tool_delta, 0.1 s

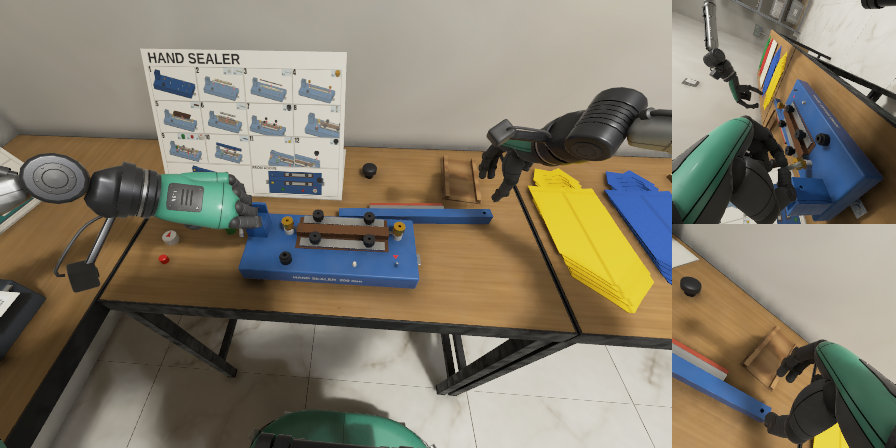R 297 387 399, -1 100 0, 5 0 100, 46, tips 15 17 124, 24 77 125, 7 78 125, -10 40 66, -22 40 59. L -154 362 286, 20 86 47, -98 15 13, 0, tips 18 -37 106, 19 -53 108, 6 -44 68, -10 -41 61, -22 -40 55. Base. Head 4 43. Camera 495, -1 79 62, 100 1 0

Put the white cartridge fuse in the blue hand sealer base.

R500500500500500500501t500500500i500500500m500499500r500500500l500500500 L501486499509487513501t501498499i500502498m500500500r500500500l500500500
